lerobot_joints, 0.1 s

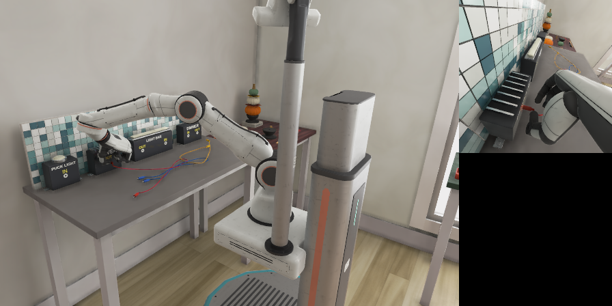R joints -25 49 59 -72 95 111, 794 149 49, 38 -4 -93, -10 -99 0, 11, tips 24 44 155, 25 90 157, 9 62 105, -14 57 94, -30 55 85. Torso joints 327. Base. Camera -439 947 615, 55 -76 -35, -80 -60 2
{"j1.pos": -24.9, "j2.pos": 48.9, "j3.pos": 59.2, "j4.pos": -71.7, "j5.pos": 95.0, "j6.pos": 111.0, "grip.pos": 8, "thumb_x.pos": 24.1, "thumb_y.pos": 43.6, "thumb_z.pos": 154.7, "index_x.pos": 24.6, "index_y.pos": 89.7, "index_z.pos": 156.7, "middle_x.pos": 9.3, "middle_y.pos": 62.2, "middle_z.pos": 105.0, "ring_x.pos": -14.0, "ring_y.pos": 57.2, "ring_z.pos": 93.7, "little_x.pos": -30.1, "little_y.pos": 55.3, "little_z.pos": 84.7, "t1.pos": 327.1, "forward.pos": 0.0, "left.pos": 0.0, "turn_left.pos": 0.0}

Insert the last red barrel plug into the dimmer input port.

{"j1.pos": -25.7, "j2.pos": 43.8, "j3.pos": 65.1, "j4.pos": -71.6, "j5.pos": 95.1, "j6.pos": 112.1, "grip.pos": 10, "thumb_x.pos": 24.2, "thumb_y.pos": 42.2, "thumb_z.pos": 154.6, "index_x.pos": 24.2, "index_y.pos": 91.6, "index_z.pos": 156.7, "middle_x.pos": 9.2, "middle_y.pos": 61.6, "middle_z.pos": 104.6, "ring_x.pos": -14.1, "ring_y.pos": 57.2, "ring_z.pos": 93.7, "little_x.pos": -29.7, "little_y.pos": 55.4, "little_z.pos": 84.8, "t1.pos": 327.2, "forward.pos": 0.2, "left.pos": 0.1, "turn_left.pos": 0.0}
